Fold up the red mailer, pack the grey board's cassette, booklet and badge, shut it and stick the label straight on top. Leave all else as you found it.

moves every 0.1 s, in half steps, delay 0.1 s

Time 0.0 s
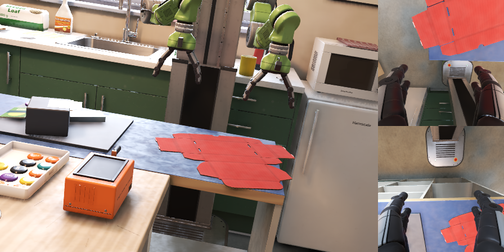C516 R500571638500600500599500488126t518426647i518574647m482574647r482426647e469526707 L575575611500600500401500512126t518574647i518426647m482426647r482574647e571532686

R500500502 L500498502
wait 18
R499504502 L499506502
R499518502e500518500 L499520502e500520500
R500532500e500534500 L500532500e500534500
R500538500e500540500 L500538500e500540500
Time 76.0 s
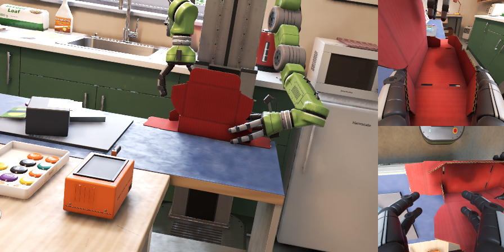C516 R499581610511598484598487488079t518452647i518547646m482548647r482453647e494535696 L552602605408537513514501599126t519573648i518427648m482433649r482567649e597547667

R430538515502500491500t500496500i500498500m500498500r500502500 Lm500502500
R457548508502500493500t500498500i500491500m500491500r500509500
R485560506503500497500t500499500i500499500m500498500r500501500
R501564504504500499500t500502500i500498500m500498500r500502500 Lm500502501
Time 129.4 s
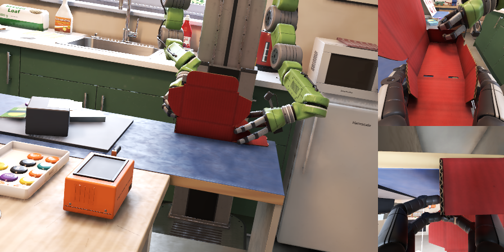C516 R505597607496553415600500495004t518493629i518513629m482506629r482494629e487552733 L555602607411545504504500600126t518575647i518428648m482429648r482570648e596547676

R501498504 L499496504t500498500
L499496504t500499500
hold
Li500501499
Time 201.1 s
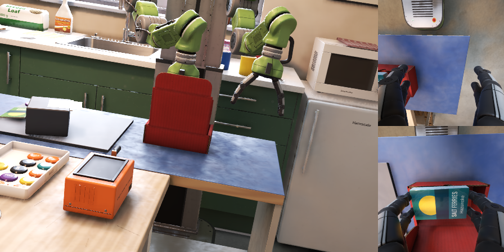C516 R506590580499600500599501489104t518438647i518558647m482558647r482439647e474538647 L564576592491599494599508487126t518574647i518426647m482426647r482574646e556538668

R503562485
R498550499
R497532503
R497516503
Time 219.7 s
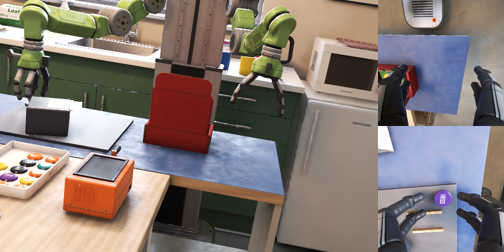C516 R387598607500600500516500599062t519461640i518539640m482539640r482461640e438536665 L563576592491599494599508487126t518574647i518426647m482426647r482574646e556539668

hold
R502500501
hold
hold
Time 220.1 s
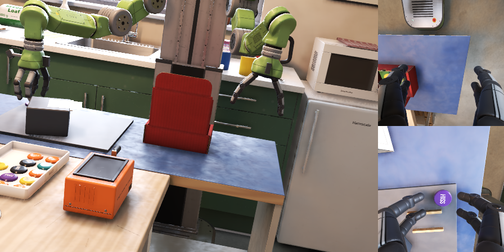C516 R387598607500600500516500599062t519461640i518539640m482539640r482461640e439536665 L563576592491599494599508487126t518574647i518426647m482426647r482574646e556539668

hold
R501508506t500504495i500494493m500494493r500506493
R502518508t500512490i500489491m500489491r500511491
R501524506t500512491i500489492m500488492r500512492
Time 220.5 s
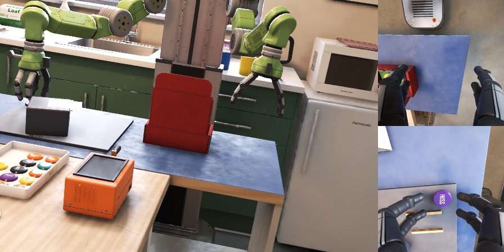C516 R388600608500600500516500599051t519466636i518533635m482533635r482467635e439537666 L563576592491599494599508487126t518574647i518426647m482426647r482574646e556539668

R501524504i500490496m500490496r500510496
R500526502m500492499r500509499
R500524502i500494499m500494499r500506499
R500514502499500502500t500502500i500494500m500494500r500505500
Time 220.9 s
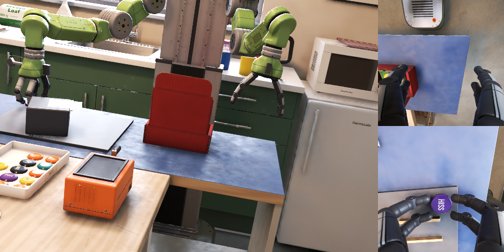C516 R388606608500600500516500599034t519474631i518524631m482523631r482478631e439539665 L563576592491599494599508487126t518574647i518426647m482426647r482574646e556539668

Rt500506500i500495500m500495500r500504500
Rt500505500i500496500
Rt500504500i500500499m500500499r500500499
Rt500500499i500496498m500496498r500503498
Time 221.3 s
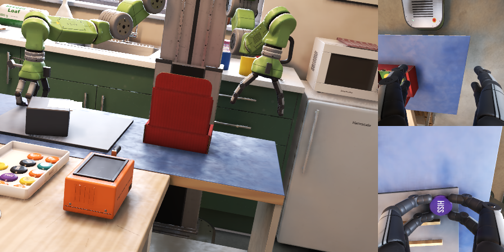C516 R388607608499600500516501599028t519477631i518521631m482520631r482479631e439539666 L563576592491599494599508487126t518574647i518426647m482426647r482574646e556539668

Rt500503497i500491496m500491496r500508496
Rt500506496i500486494m500487494r500513494
Rt500508496m500487494r500514494
R500492502i500487494
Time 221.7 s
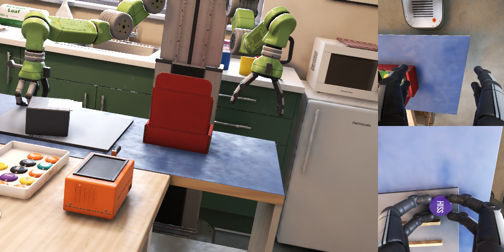C516 R388607608499600500516501599026t519477630i518519630m482518630r482480630e439539666 L563576592491599494599508487126t518574647i518426647m482426647r482574646e556539668

R500486502
R500476502
R500472502
R500482502
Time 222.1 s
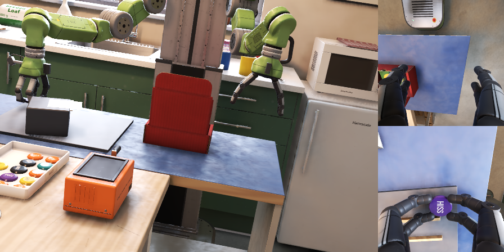C516 R387602608499600499516501599026t519477631i518519630m482517630r482480630e439538666 L563576592491599494599508487126t518574647i518426647m482426647r482574646e556539668

hold
R502498501
hold
R506496501500504500500
R537490493500520500500
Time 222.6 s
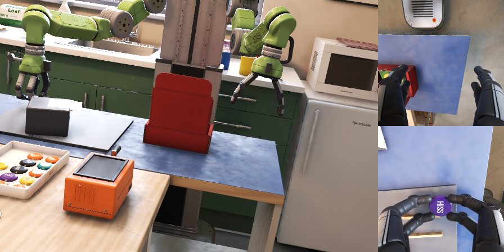C516 R388602608499600500517501599026t519477631i518519630m482517630r482480630e440538666 L563576592491599494599508487126t518574647i518426647m482426647r482574646e556539668

R571482487500538500500
R590476482500548500500
R596474481500552498500
R598474480500552498500
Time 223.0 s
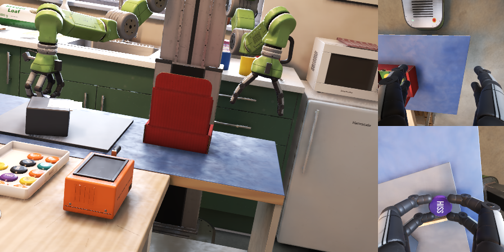C516 R403598605499600500544501590026t519478631i518519630m482517630r482480630e447539670 L563576592491599494599508487126t518574647i518426647m482426647r482574646e556539668

R598476480500554498500
R596476479500554498500
R596476479500552498500
R596474481500552498500
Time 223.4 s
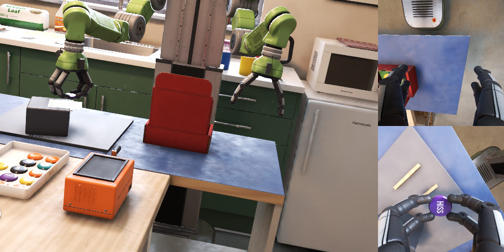C516 R424592600498600500576502565026t519478631i518519630m482517630r482480630e452540672 L564576592491599494599508487126t518574647i518426647m482426647r482574646e556539668

R596474481499554496500
R598474480499554496500m500490496
R598476480500552498500
R596476479500552498500
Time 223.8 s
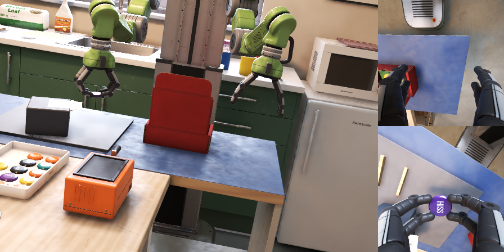C516 R445587595499600499595501530026t519478631i518519630m482517630r482480630e455541670 L564576592491599494599508487126t518574647i518426647m482426647r482574646e556539668

R594476479500552498500
R590480482500544498500
R591486484500534498500
R595496485499520496500
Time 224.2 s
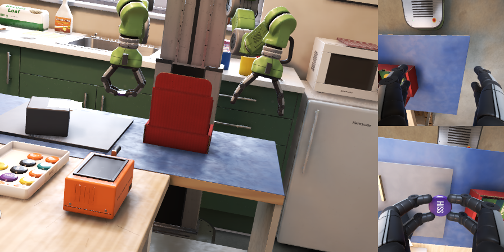C516 R466583591498600500600502495026t519478631i518519630m482517630r482480630e459541664 L564576592491599494599508487126t518574647i518426647m482426647r482574646e556539668

R600502486
R604504487500500498500
R604506487
R603510481
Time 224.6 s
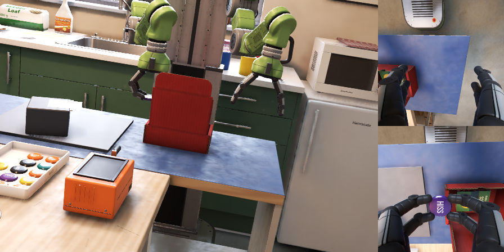C516 R488584587499600500599501489026t519478631i518519630m482517630r482480630e466541657 L564576592491599494599508487126t518574647i518426647m482426647r482574646e556539668

R597514475
R575530459
R547548449
R522562462
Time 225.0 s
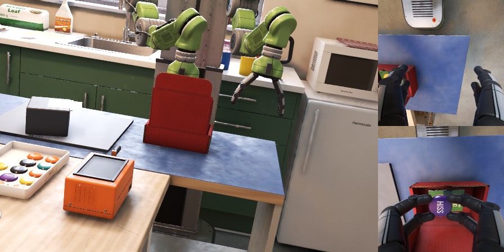C516 R506589580498600500599502489026t519478630i518519630m482517630r482480630e475540647 L564576592491599494599508487126t518574647i518426647m482426647r482574646e556539668

R504566483
R497552497
R496532501
R497516503
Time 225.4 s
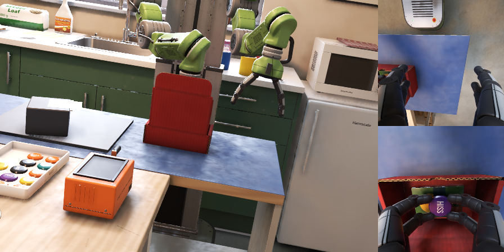C516 R508602576499600500599501489025t519478630i518519630m482517630r482480630e475542646 L564576592491599494599508487126t518574647i518426647m482426647r482574646e556539668

Rt500508495r500513494
hold
hold
hold
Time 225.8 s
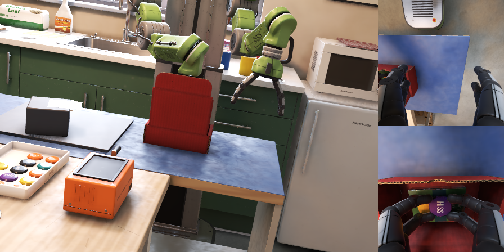C516 R508603576499600499599501489025t519478630i518519630m482518630r482480630e475542646 L564576592491599494599509487126t518574647i518426647m482426647r482574646e556539668

hold
R495498503
hold
hold
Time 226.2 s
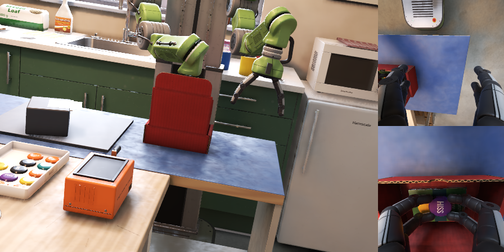C516 R508603576500600499599500489025t519478630i518519630m482518630r482480630e475542646 L564576592491599494599509487126t518574647i518426647m482426647r482574646e556539668

hold
R498502500t500504498i500494497m500495498r500507497 L493504487510474506500
Rt500500501i500499500m500499500r500501500 L487508472519448512500
R498502500t500499500i500501500m500501500r500499500 L484510467522438513500
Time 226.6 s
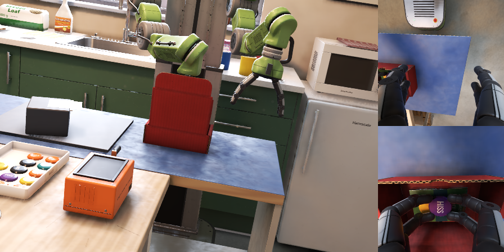C516 R508603576499600499599500489025t519478630i518519630m482518630r482480630e475542646 L563577590488599498599512501126t518574647i518426647m482426647r482574646e556536663

Rt500498500i500502500m500502500r500498500 L484510469521438511500
Rt500497500i500502500m500502500r500498500 L487510470521438511500
Rt500497500i500503500m500503500r500497500 L486510468520438514500
R499500504t500492500i500510500m500511500r500491500 L486510468520438514500
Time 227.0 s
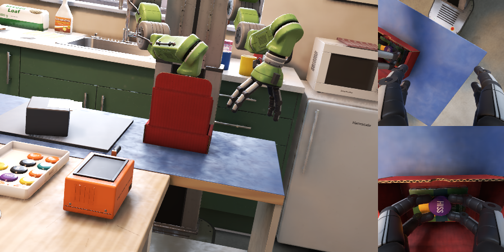C516 R508603576499600499599500489029t519476630i518521630m482520630r482478631e475542646 L559580583478597507586516548126t518574647i518426647m482426647r482574646e559530653

R499496504t499490501i500514500m500513500r500487500 L487510470521438511500
R499478502t499493501i500514500r500487500 L487510470521438511500
R499456502t499498501i500507500m500505500r500494500 L485510473519440512500
R500434510t500501500i500500501r500500499 L486512477520440514500
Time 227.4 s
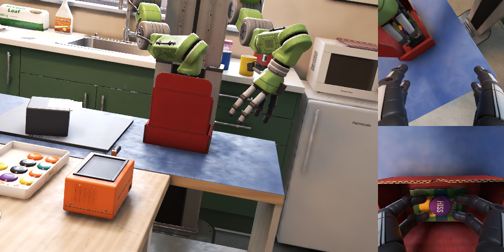C516 R508600576500600499599500489051t518467631i518534630m482532631r482466631e475542646 L556582576465593510553511584126t518574647i518426647m482426647r482574646e561526645

R500418516i500497500r500503500 L483514481520440514500
R500406508498500500500i500497500 L475526481516452515500
R499400496494500501500 L463542482512468518500
R499396488492500502500 L453558491507484521500
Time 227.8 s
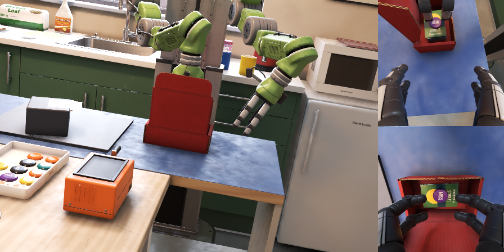C516 R508582577500600497599500489049t518468631i518532630m482532631r482468630e475537646 L551587571452587507515501599126t518574647i518426647m482426647r482574646e563526641

R498394484492500502500 L447562501501494520500
R496396476492500502500 L446548507499498515500
R495404470492500502500 L447528509498500509500
R492432459 L447518509497502505500
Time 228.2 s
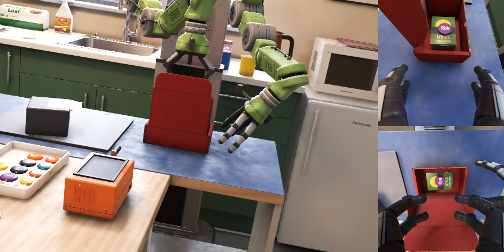C516 R508560572499600490599500489048t518468631i518532630m482532631r482468630e477526642 L540599570440580507510499600126t518574647i518426647m482426647r482574646e561531640

R493462454 L452512507499502502500
R495484470 L472506505499500502500
hold
R499500502
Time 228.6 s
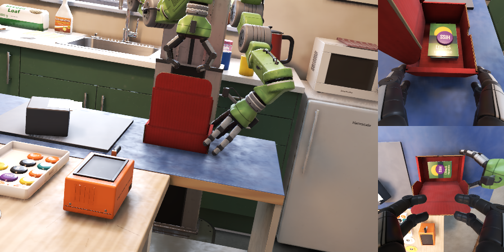C516 R507553565498599490599501489048t519468631i518532630m482532631r482468630e479521636 L532601571439579507511500599126t518574647i518426647m482426647r482574646e559532641

hold
L497498505500500500500
R497498503
R495500487 Lt500494500i500506500m500505500r500494500
